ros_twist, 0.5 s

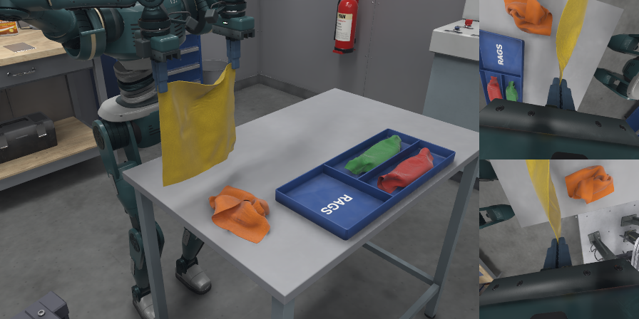R 448 -210 320, -1 0 -100, 100 -1 -1, 2. L 443 16 324, 1 -1 -100, -100 1 -1, 2. Base. Camera 1280 -714 665, -65 58 -49, 67 74 -2

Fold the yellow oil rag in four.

right_twist: {linear: {x: 0.000, y: 0.000, z: 0.000}, angular: {x: 0.00, y: 0.00, z: 0.00}}
right_gripper: {position: 0.000}
left_twist: {linear: {x: 0.000, y: 0.000, z: 0.000}, angular: {x: 0.00, y: 0.00, z: 0.00}}
left_gripper: {position: 0.000}
cmd_vel: {linear: {x: -0.004, y: -0.016}, angular: {z: 0.000}}
